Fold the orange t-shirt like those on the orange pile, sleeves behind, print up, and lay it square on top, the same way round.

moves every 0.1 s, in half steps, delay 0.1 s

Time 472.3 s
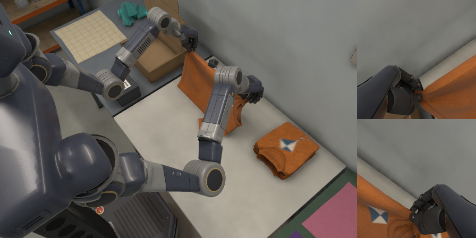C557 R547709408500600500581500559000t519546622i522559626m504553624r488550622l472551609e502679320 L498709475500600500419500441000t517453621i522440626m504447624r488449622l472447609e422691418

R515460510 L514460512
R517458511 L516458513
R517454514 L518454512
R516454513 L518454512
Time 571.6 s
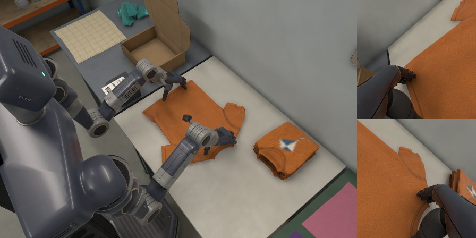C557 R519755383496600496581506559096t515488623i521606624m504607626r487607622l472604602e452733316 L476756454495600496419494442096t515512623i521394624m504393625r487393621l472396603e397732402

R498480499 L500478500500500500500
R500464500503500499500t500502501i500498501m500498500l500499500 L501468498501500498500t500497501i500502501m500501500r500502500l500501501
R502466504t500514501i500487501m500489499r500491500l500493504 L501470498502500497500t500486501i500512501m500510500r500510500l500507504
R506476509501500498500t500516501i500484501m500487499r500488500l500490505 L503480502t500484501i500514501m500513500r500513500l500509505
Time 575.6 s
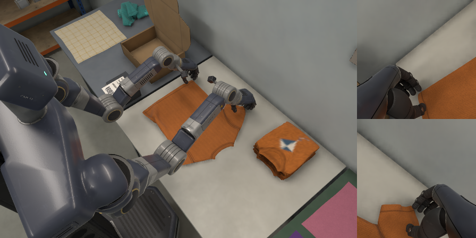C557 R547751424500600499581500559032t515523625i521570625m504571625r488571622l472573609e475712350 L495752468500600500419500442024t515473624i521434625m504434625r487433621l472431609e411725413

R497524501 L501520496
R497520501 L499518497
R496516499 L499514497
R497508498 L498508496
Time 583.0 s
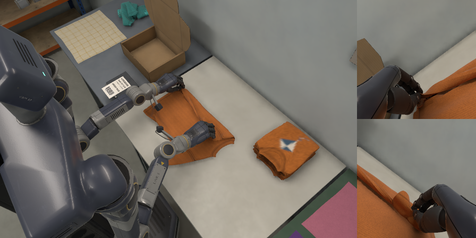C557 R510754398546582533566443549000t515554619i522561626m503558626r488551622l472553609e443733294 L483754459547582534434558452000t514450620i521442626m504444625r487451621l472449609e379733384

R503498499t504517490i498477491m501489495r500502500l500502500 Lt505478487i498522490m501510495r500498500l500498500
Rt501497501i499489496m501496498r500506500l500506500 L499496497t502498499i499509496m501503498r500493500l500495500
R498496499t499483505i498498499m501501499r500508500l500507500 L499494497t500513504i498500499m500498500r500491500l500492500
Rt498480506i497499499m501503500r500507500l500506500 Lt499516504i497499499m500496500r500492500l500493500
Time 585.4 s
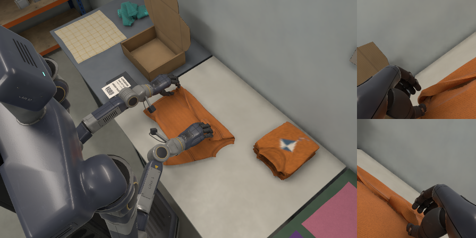C557 R504748393546582533566443548030t515525625i521569625m504569625r488570622l472571609e442731287 L476749454547582534434558452027t515474624i521432625m504431625r487431621l472429609e372732378

R494478494 L492478494
hold
hold
hold
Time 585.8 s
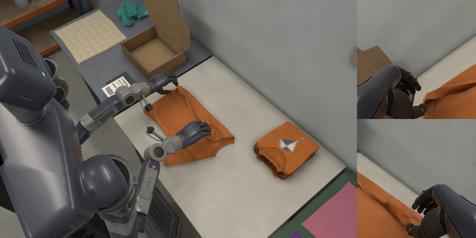C557 R503745392546582533566443549030t515525625i521569625m504569625r488570622l472571609e442731286 L475745453547582534434558452027t515474624i521432625m504431625r487431621l472429609e372731378

R503496502497500505500t500497500i500503500m500504500r500503500l500504500 L503494499497500505500t500504500i500496500m500497500r500496500l500496500
R506492506493498510500t500488500i500512500m500512500r500511500l500512500 L506490499492502512500t500513500i500488500m500488500r500488500l500488500
R509490511488496514500t500480500i500519500m500519500r500518500l501517500 L507490500489502517500t500520500i500480500m500481500r500481500l501483500
R510490514486496517500i500516500m500516500 L507490500488502518500t500517500i500483500m500483500r500484500
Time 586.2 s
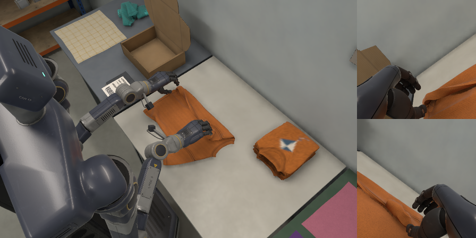C557 R504744393541586531569448551044t515518625i521577625m504577626r488577622l472580610e443732291 L476744453542586530430551451043t515482625i521424625m504424625r487423621l472421610e376733381

R509490515485496519500r500509499l501506499 L509490501487502520500
R511490517484496521500l500503499 L509490501484504521500i500497500l500496499
R513492516483496522500 L509492501483504522500
R515494517482496524500r500501500 L512494500483504525500
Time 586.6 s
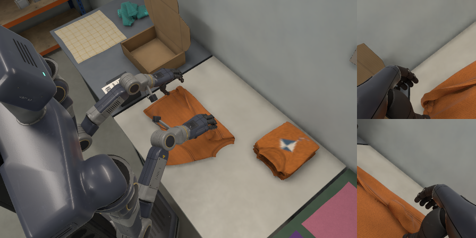C557 R506743396527594521574466558070t515504625i521589625m504589626r488589621l473590609e446734304 L477743453528594519422534448070t515495625i521411625m504411625r487411621l473410609e385734390

R516496520479494525500 L514494500482504527500
R516496520479494525500e525488586 L512496500482504527500
R514498519479496525500 L512498500482504527500
R511500519480496523500 L513500499484504528500
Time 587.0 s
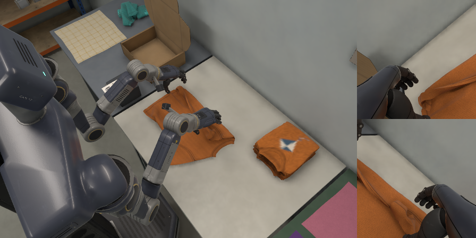C557 R509742400508600506575490565070t515504625i521589625m504589626r487590621l472591608e452731322 L479743453509599506416511447070t515496625i521411625m504411625r487411621l473409609e397732402

R515502517481496521500 L513500499485504526500
R512504518482494520500 L512502500486502524500
R512504515483496518500 L510504499487502520500
R510504514485498516500 L508504498488502518500
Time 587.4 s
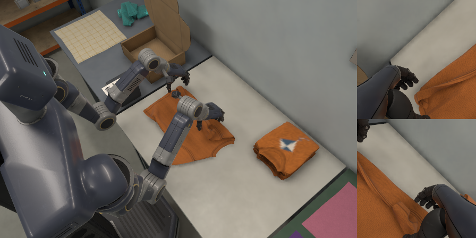C557 R511743404491599492573512568070t515504625i521589625m504589626r487590621l472591608e459726336 L482743453489599494415488449070t515496625i521411625m504411625r487411621l473409609e407727410

R509504511487498513500 L507504500491502518500
R507504507490498512500 L506504499493502514500
R504502505 L503502499496502507500e508490517
hold
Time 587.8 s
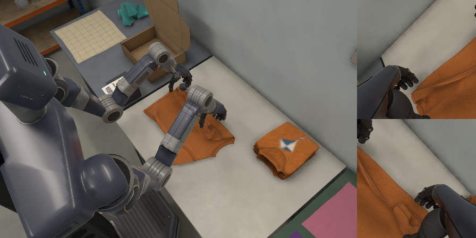C557 R513744406481597482569526567070t515504625i521589625m504589626r487590621l472591608e463722342 L483745452477597487416474452070t515496625i521411625m504411625r487411621l473409609e412724415

hold
hold
R498506496 L501504496
R496514495 L502512494
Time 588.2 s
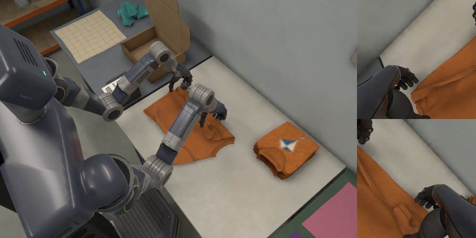C557 R513744407481597482570526567071t515504625i521589625m504589626r487590621l472591608e462722341 L483745452478597487416474452070t515496625i521411625m504411625r487411621l473409609e412724415

R494518494 L503516492
R493518493 L504518491
R492518494500498500500 L504516491
R493516496 L503514492
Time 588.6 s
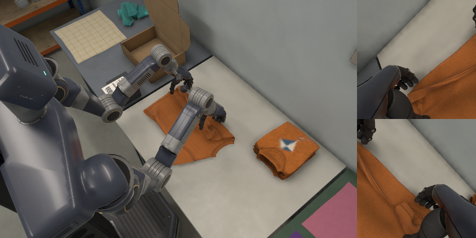C557 R512749405481597482570526567070t515504625i521589625m504589626r487590621l472591608e461724339 L484749451477597487416474452070t515496625i521411625m504411625r487411621l473409609e411725413

R494510494 L499508494
R494504494 L496504495
R492502494 L494502494
R490502493 L494502494
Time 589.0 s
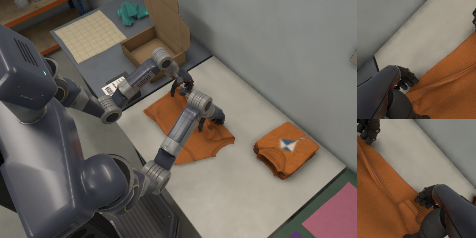C557 R510751405481597482569526568070t515504625i521589625m504589626r487590621l472591608e460725338 L484750450478597487416474452070t515496625i521411625m504411625r487411621l473409609e410726412

R491502492 L492500494
R491500492 L490500493
R489500491 L489500491
R488500490 L488500490
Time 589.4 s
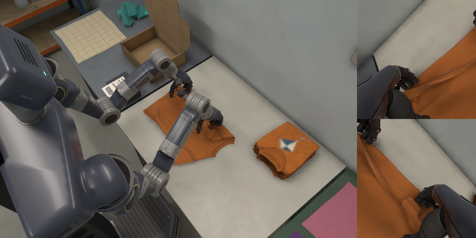C557 R509751403481597482569526568070t515504625i521589625m504589626r487590621l472591608e459726336 L482751449478597487416474452070t515496625i521411625m504411625r487411621l473409609e408727411

R486500488 L486500488
R486498486 L484500487
R484498485 L483500486
R483498486 L482500488
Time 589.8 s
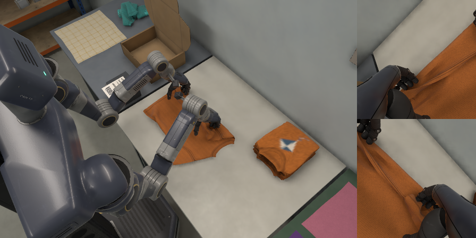C557 R506752401481597482569526568070t515504625i521589625m504589626r487590621l472591608e457727333 L479751447478597487416474452070t515496625i521411625m504410625r487411621l473409609e406728409

R481498485 L483500489
R482500483 L484500487
R480500482 L484500487
R480500482 L484500487
